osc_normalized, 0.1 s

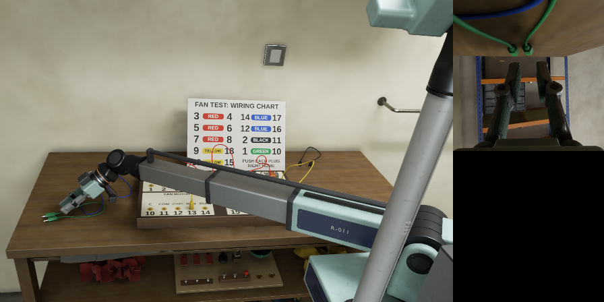R 542 903 49, -23 77 -59, -96 -29 0, 20. Base. Camera -560 622 884, 85 -18 -49, -16 -98 9

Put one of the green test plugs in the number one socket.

[-0.006, 0.026, -0.022, 0.000, 0.000, 0.000, 0.58, 0.000, 0.000, 0.000]
